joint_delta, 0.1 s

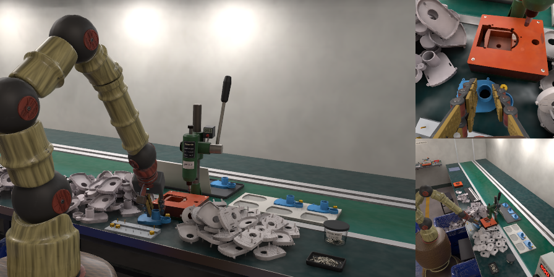R joints 3 -19 62 104 -81 -13 64, 561 31 51, 57 18 -80, 30 -95 0, 28. Torso joints 69. Base. Camera -725 -763 596, 89 42 -20, 43 -90 3

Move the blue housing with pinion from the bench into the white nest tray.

R489504421549487538532489 B500500500
